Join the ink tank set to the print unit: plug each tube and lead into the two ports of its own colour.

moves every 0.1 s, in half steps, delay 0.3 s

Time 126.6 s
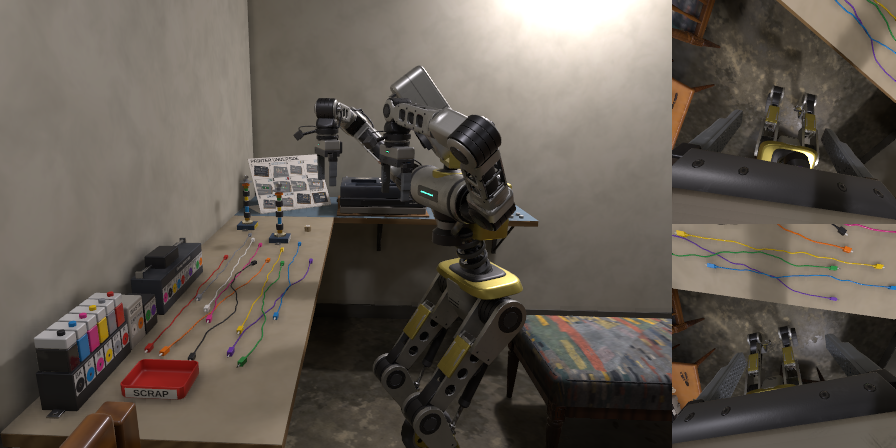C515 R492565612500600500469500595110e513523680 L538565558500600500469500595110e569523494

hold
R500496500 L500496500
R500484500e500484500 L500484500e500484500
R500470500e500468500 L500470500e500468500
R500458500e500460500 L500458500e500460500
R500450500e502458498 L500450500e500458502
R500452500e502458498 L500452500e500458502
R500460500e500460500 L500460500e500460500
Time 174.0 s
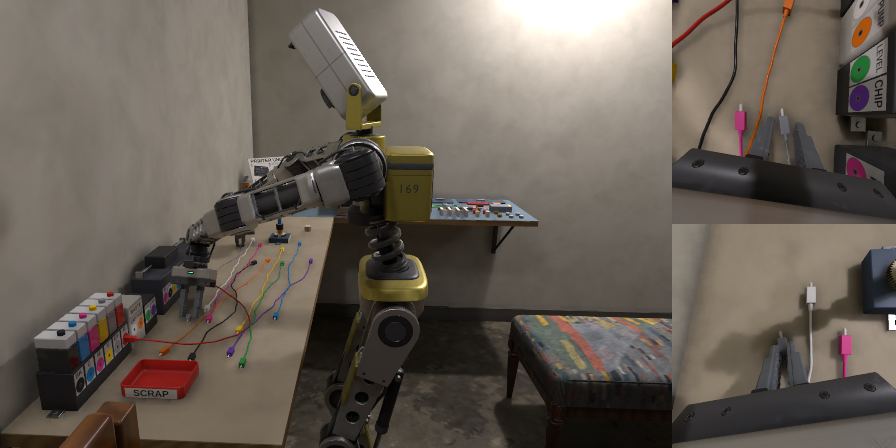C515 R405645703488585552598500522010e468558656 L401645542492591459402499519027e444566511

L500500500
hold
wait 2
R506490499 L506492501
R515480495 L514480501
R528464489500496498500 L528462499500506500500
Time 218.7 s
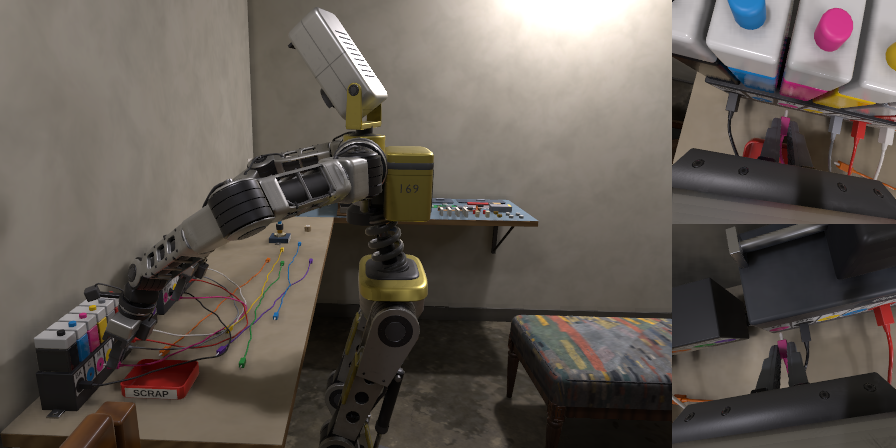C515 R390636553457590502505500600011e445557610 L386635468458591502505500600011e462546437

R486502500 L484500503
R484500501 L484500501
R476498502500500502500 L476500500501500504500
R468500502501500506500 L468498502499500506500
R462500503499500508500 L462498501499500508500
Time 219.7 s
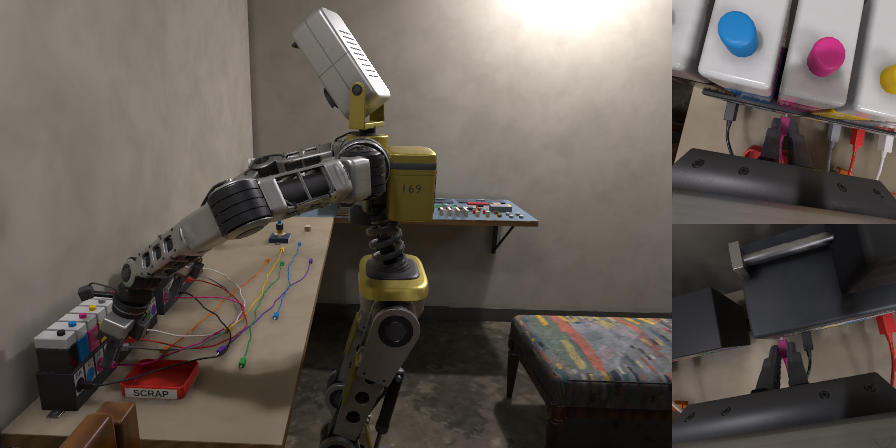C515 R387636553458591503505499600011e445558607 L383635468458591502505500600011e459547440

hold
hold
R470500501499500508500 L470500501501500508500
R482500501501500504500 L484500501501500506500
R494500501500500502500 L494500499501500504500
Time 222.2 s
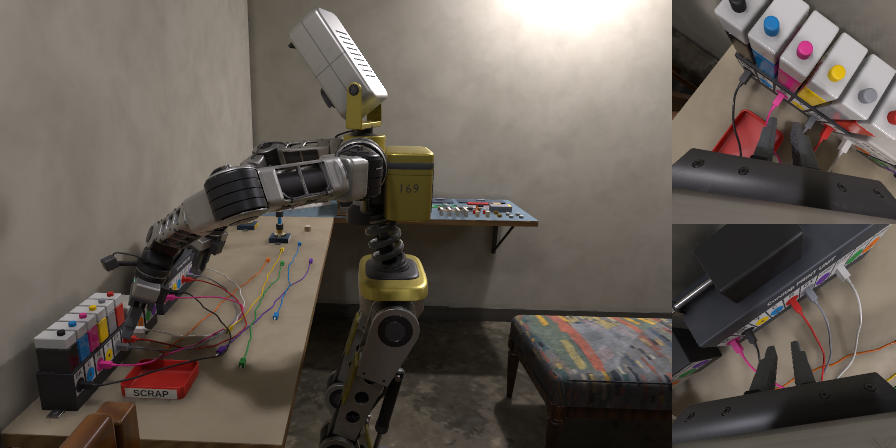C515 R403623576463591521548499588021e448548629 L392622477461590482461501592021e457541440

R537504583500538500500 L512504534500472500500
R537506583500538500500 L512506532500472500500
R537506581500536498500 L512506532500472500500
R537506581502536498500 L512508532502472500500
R537508583502538500500 L512510532502472500500
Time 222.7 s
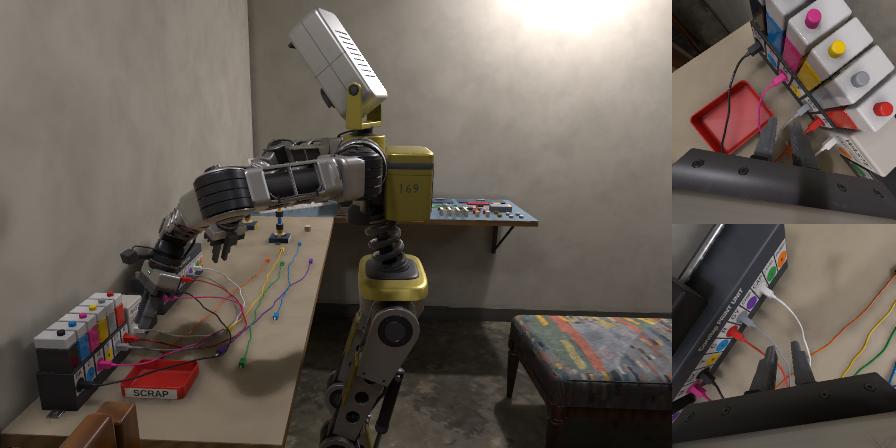C515 R413623599473591532576500565021e456548645 L395622486467590472436501577021e451543449

R535510583500538500500 L511510530500474500500
R535510581500536500500 L511510530500474500500
R535512581500536500500 L509514529500474500500
R535514581500536500500 L509516529500474500500
R535516581500536500500 L509516529500474500500
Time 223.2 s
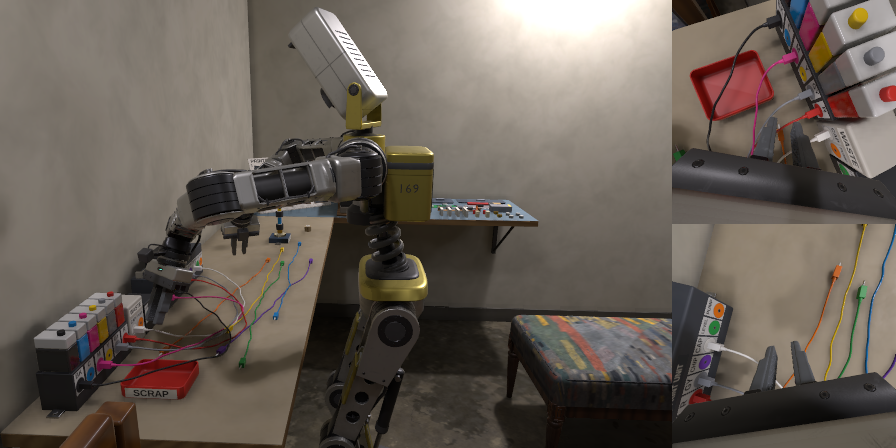C515 R424625624487591540595500531021e467548658 L399625496477590464417500555021e445546458

R534516579500538500500 L508518525500474500500
R532518576500536500500 L507520519500474500500
R529522572502534500500 L507524515500476500500
R525526563502524500500 L503526506500484500500
R519528549500514500500 L501530496500492500500
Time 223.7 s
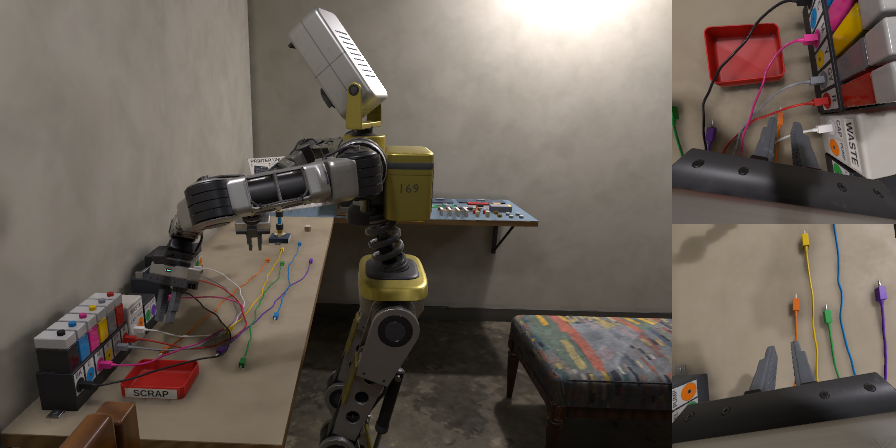C515 R433629644501591542600500499021e480549668 L401629502486590460406500535021e442551468

R512524532 L500524488500496500500
R507518519 L500516486
R504510509 L498508490
hold
hold
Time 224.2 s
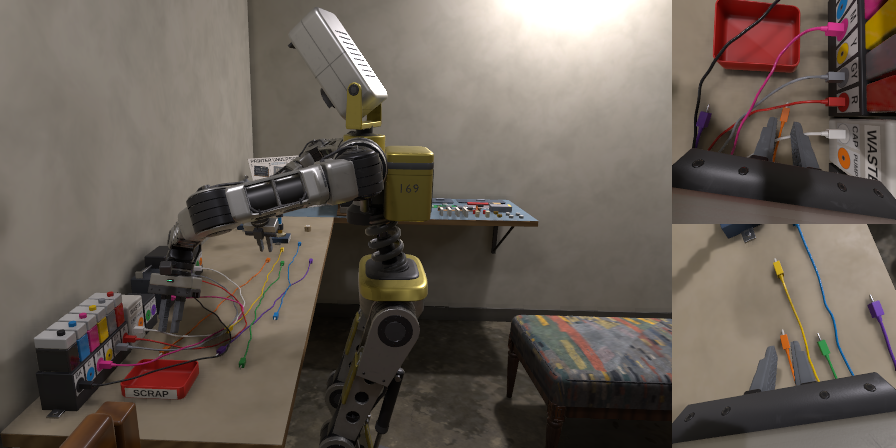C515 R438636658507591541598500483021e486550670 L402636502490590458403501524021e442555470

R500502500 L500502500
R498506500500498500500 L500506498
R498512500 L498512498500502502500
R500516502500498500500 L497516496
R500522502e491502495 L497522494500502500500
R500526502500498500500 L497526492500504500500
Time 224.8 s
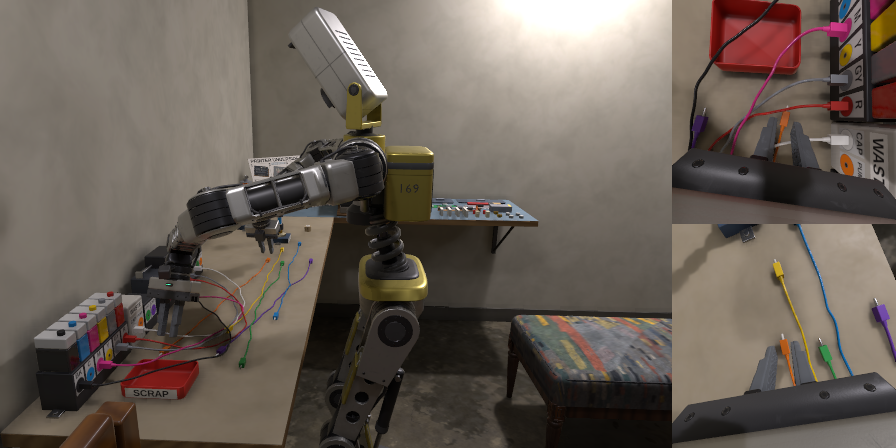C515 R438638659507591541599500484021e486551670 L402638501490590458403500524021e442556469

R500524500 L497524492
R500522500 L497520494502502500500
R500514500 L500514498
R500506500 L500508498
hold
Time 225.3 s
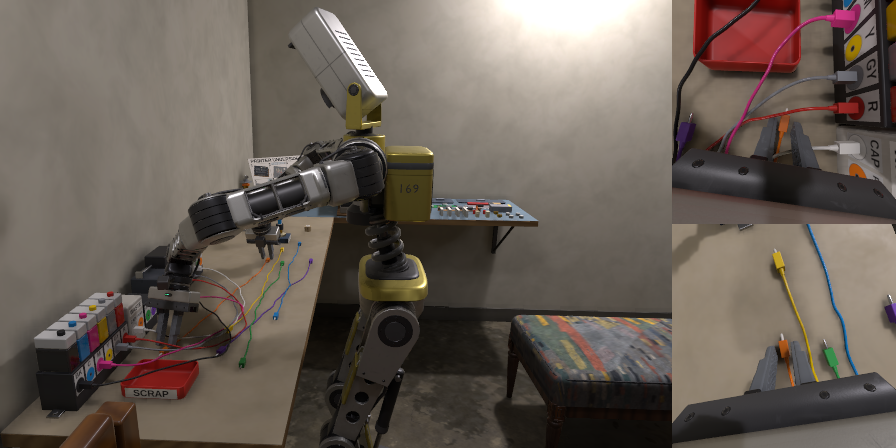C515 R438644659507591542599500485021e484552669 L401644499489591459404500527021e443559470

hold
R500500500500500500479 L500500500500500500479
hold
hold
hold
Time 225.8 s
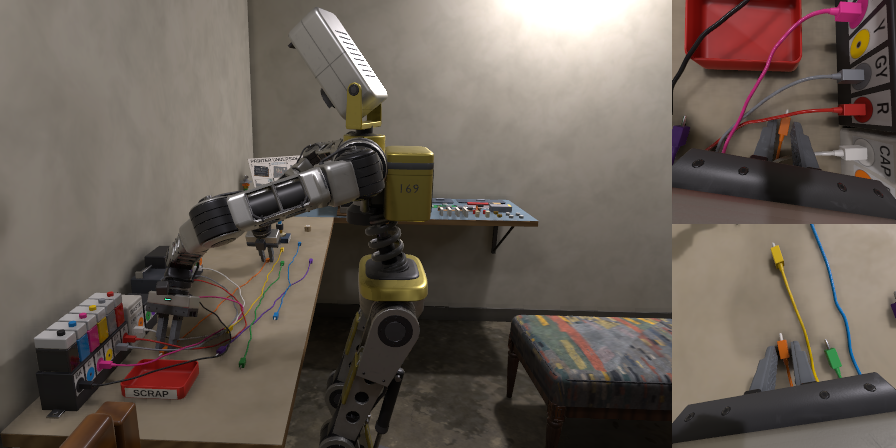C515 R438645659506591542599500485021e483553668 L401645499489591460404500527020e443560470

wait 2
R500492500 L503490504
R500482498 L507478507500502500500
R499468496500496500500 L512460510500506500500
R497452496500490500500 L519442513500510500500e497460482
R495438495500482500500 L524424518500520500500
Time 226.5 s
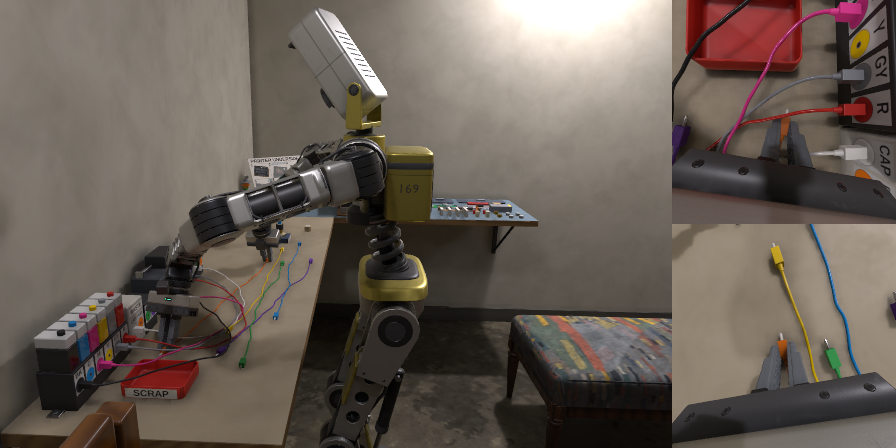C515 R438643659506591542599500485011e484552669 L401643500488591460404500527011e443558469

R494428491500472500500 L528414521500528500500
R494428487500466500500 L527414524500534500500
R491432485500464500500 L524420522498534498500
R489438482502464500500 L522428519498534498500
R486444480502464500500 L520436519500534500500
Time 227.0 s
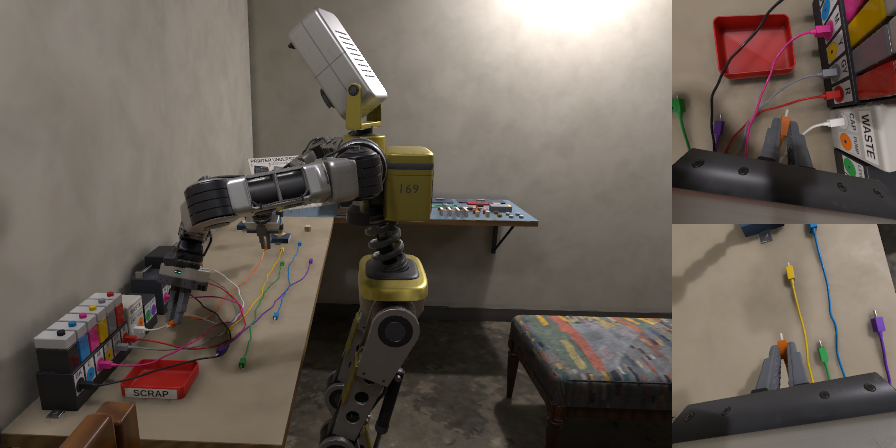C515 R437628657499591542600500503011e491546673 L407625504480591463410499544011e443546462

R483448475500464500500 L517444515500532500500
R483454473500464500500 L513452514500528500500
R479462471500464500500 L508462513500526498500
R476468468500464500500 L506470511500526498500
R473476464500464498500e485488497 L502480510500524500500
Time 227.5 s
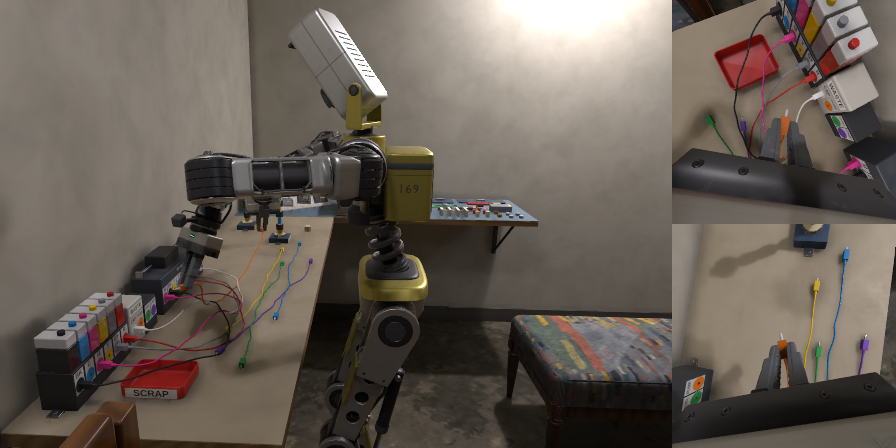C515 R433612651484590539593500537011e495542674 L413606510469590470429499571011e445536458

R471482462500464500500e483490497 L497490509500520500500
R469492463500464500500e484494493 L493502505500520500500
R467502463500464500500e480494491 L491510506500522500500
R465508464498464500500e478498492 L487518504500524500500
R463516466498464500500 L482526503502524500500
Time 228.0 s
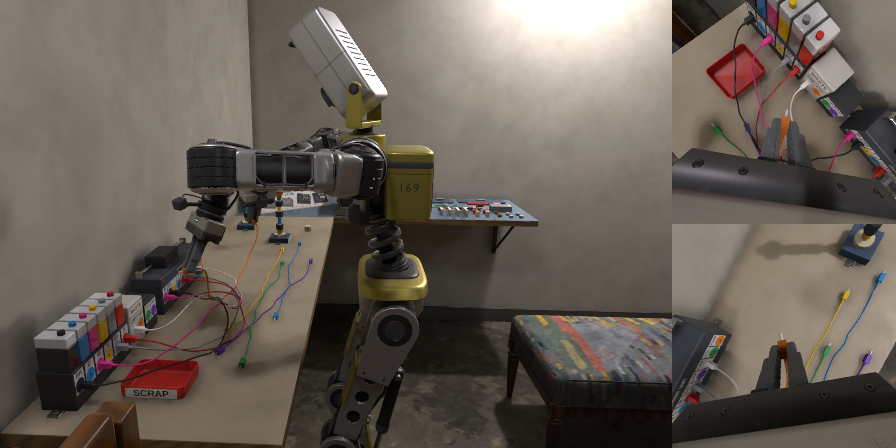C515 R426605641471591531572500569011e492540673 L413601512463591478449500586011e446533456

R464524470500462500500 L478532502502526500500
R463530472500462500500 L474538503500528500500
R461538474500464500500 L472546503500528500500
R460542479500464502500 L470550503500530500500
R460548483498464502500 L468554504500530500500
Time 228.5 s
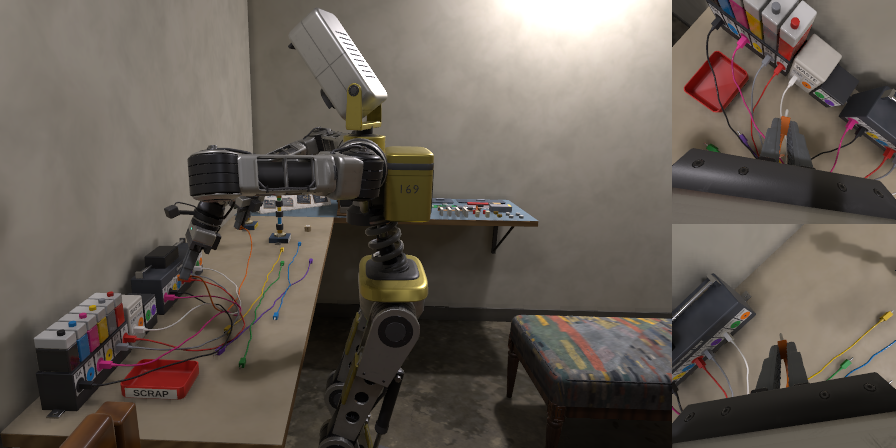C515 R416609632463591520546500589011e485541671 L408607513460591487469500595011e448537453

R459554487498464500500 L464560504500530500500
R456564492500468500500 L460568505500526502500e494526511
R454570494500476500500 L456572504500522502500e488528524
R459560497500486500500 L458560503500512500500e490532524
R465546500 L464546502502504500500e490526524
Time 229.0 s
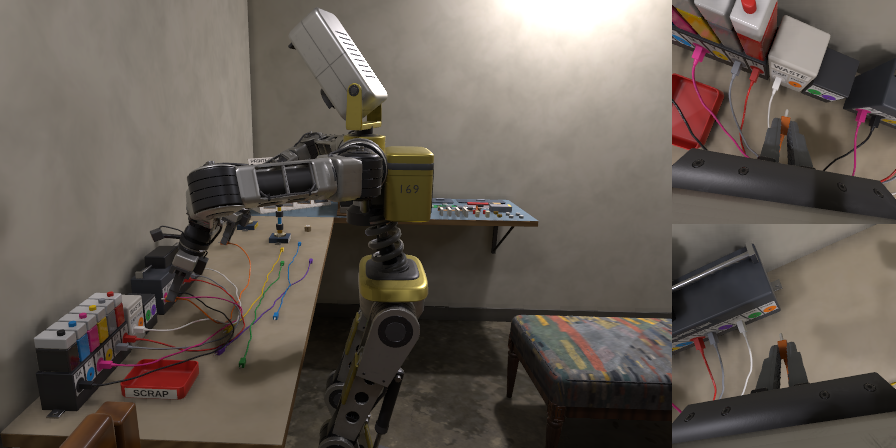C515 R405623627458591505513500599011e478546666 L399623514458591499497500600011e447544455

R472528503 L472526503e493516517
R478508502 L478508502
R488500500
L498500498
hold
